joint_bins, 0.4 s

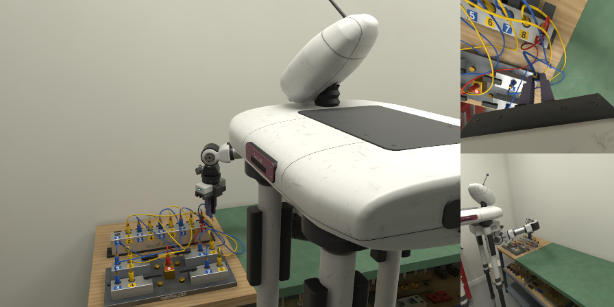R joints 37 103 -92 107 99 -82 37, 717 147 157, 6 3 -100, 53 -85 1, 13. Torso joints 668. Base. Camera -575 417 774, 92 -25 -29, -27 -96 -2

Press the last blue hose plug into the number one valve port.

86 133 121 126 95 146 219 0 127 128 128 128
